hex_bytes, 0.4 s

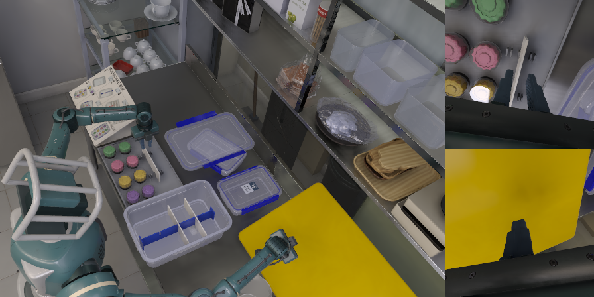R 404 1356 711, 45 76 46, -48 -22 85, 0. L -185 1402 1185, 1 100 0, 87 -1 50, 22. Base. Camera 1508, 9 76 65, 99 -11 0

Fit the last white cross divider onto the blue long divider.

800800800800800800FFF79A809905800800800CBF800800800
